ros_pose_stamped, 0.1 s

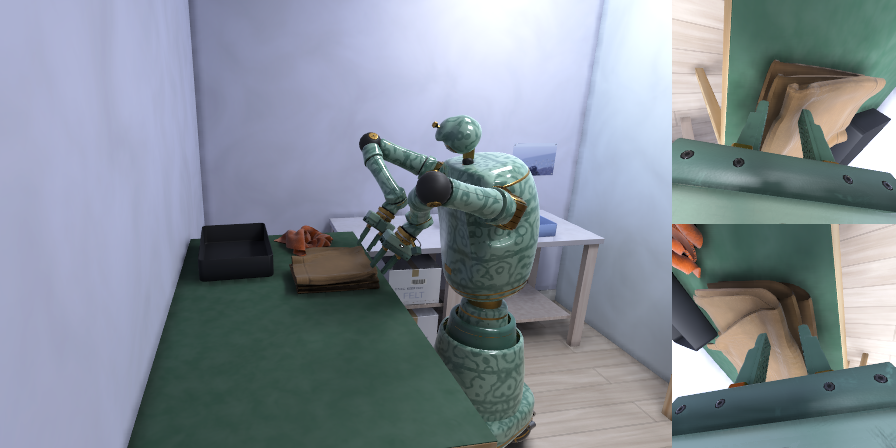R 446 -113 66, 58 10 -81, -82 8 -57, 35. L 447 94 65, 58 -9 -81, 81 6 58, 37. Base. Camera 858 1504 677, -18 -94 -30, -98 18 1
right_pose: {position: {x: 0.4464, y: -0.1133, z: 0.0663}, orientation: {x: -0.658, y: 0.688, z: -0.170, w: 0.255}}
right_gripper: {position: 0.0351}
left_pose: {position: {x: 0.4475, y: 0.0941, z: 0.0649}, orientation: {x: 0.662, y: 0.683, z: 0.177, w: 0.254}}
left_gripper: {position: 0.0367}
base: {forward: 0.0000, left: 0.0000, turn_left: 0.000}

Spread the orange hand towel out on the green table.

right_pose: {position: {x: 0.4355, y: -0.1138, z: 0.0748}, orientation: {x: -0.662, y: 0.693, z: -0.156, w: 0.239}}
right_gripper: {position: 0.0375}
left_pose: {position: {x: 0.4371, y: 0.0942, z: 0.0743}, orientation: {x: 0.668, y: 0.686, z: 0.160, w: 0.240}}
base: {forward: -0.0002, left: -0.0001, turn_left: 0.000}
